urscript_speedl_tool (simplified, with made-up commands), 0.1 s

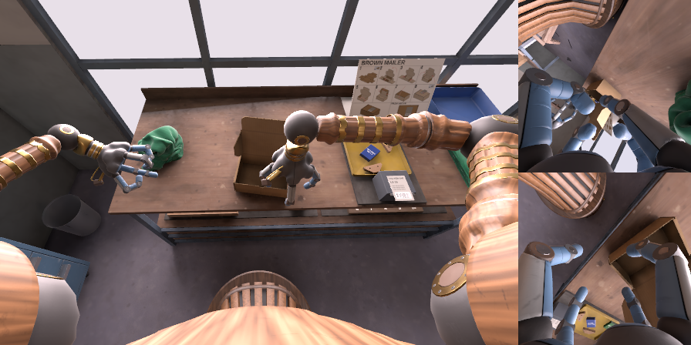R 104 689 371, 0 100 0, 5 0 100, 113, tips 0 -66 179, 66 0 179, 0 66 179, -65 0 179. L -397 738 438, 76 64 -10, -64 77 9, 15, tips 0 0 178, 34 0 132, 0 -34 132, -34 0 132. Base. Head -2 59. Camera 909, 1 86 52, 100 -1 0

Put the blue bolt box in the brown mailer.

right: speedl(in_tool([-0.011, 0.005, 0.003, 0.00, 0.00, 0.00]), a=5)
right: rq_move(109)
right: set_thumb([0.000, 0.000, 0.000])
right: set_index([0.000, 0.000, 0.000])
right: set_middle([0.000, 0.000, 0.000])
right: set_ring([0.000, 0.000, 0.000])
left: speedl(in_tool([-0.006, -0.008, 0.006, 0.00, 0.00, 0.00]), a=5)
left: rq_move(236)
left: set_thumb([0.000, 0.000, 0.000])
left: set_index([0.000, 0.000, 0.000])
left: set_middle([0.000, 0.000, 0.000])
left: set_ring([0.000, 0.000, 0.000])
set_base([0.021, -0.203, 0.00])
set_head([0.00, 0.00])
